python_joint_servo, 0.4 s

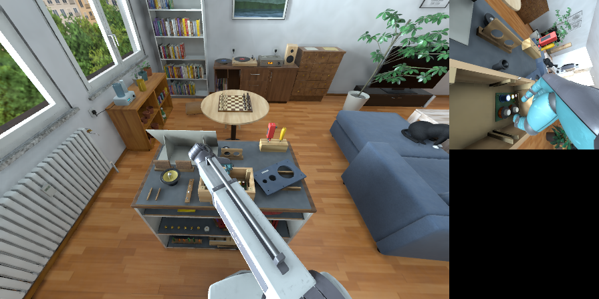R joints -30 86 125 -41 -97 66, 597 182 162, -31 -28 -91, 71 -71 -2, 14, tips 15 25 122, 15 71 123, 7 36 87, -9 31 78, -18 32 70. Torso joints 694. Base. Camera 36 174 879, 73 2 -69, 2 -100 0
arm.servo_j([-0.531, 1.504, 0.125, -0.713, -1.693, 1.149])
arm.gripper.move(0.014)
arm.move_thumb(0.015, 0.025, 0.122)
arm.move_index(0.015, 0.071, 0.123)
arm.move_middle(0.007, 0.036, 0.087)
arm.move_ring(-0.009, 0.031, 0.078)
arm.move_little(-0.018, 0.032, 0.070)
torso.move(0.694)
base.move(0.000, 0.000, 0.000)

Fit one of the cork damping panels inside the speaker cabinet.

arm.servo_j([-0.611, 1.510, 0.171, -0.692, -1.524, 1.047])
arm.move_little(-0.018, 0.032, 0.071)
